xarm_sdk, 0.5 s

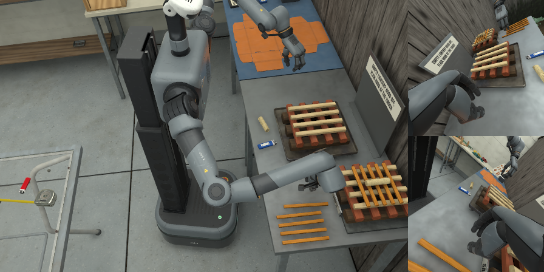R 535 -277 911, 1 1 -100, -17 99 1, 22, tips 17 28 124, 25 66 125, 6 66 124, -13 40 67. L 463 266 1004, 1 0 -100, -77 63 -1, 25, tips 17 -26 124, 25 -67 125, 6 -68 124, -13 -40 67. Base. Camera 350 -1026 2100, -16 61 -77, 99 14 -9
right.set_servo_cartesian([535.0, -276.5, 910.7, 179.3, 0.4, -170.3])
right.set_gripper_position(193)
right.move_thumb(17.0, 27.7, 123.5)
right.move_index(25.3, 66.3, 124.9)
right.move_middle(5.6, 65.7, 124.4)
right.move_ring(-13.1, 40.1, 66.5)
left.set_servo_cartesian([463.0, 265.8, 1004.0, -179.4, 0.3, -129.3])
left.set_gripper_position(218)
left.move_thumb(16.7, -26.2, 123.6)
left.move_index(25.3, -67.1, 124.7)
left.move_middle(5.6, -67.6, 124.3)
left.move_ring(-13.1, -40.0, 66.5)
base.move(0.0, 0.0, 0.0)

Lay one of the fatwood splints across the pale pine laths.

right.set_servo_cartesian([527.4, -316.3, 867.8, 179.2, 0.0, -170.6])
right.move_thumb(17.1, 28.1, 123.5)
right.move_index(25.0, 65.8, 124.9)
right.move_middle(5.6, 65.4, 125.1)
right.move_ring(-13.3, 39.9, 66.1)
left.set_servo_cartesian([463.1, 266.2, 1003.9, -179.5, 0.3, -129.3])
left.set_gripper_position(221)
left.move_thumb(16.8, -26.0, 123.6)
left.move_index(25.1, -67.2, 124.7)
left.move_middle(5.6, -67.0, 124.2)
left.move_ring(-13.3, -40.0, 65.8)
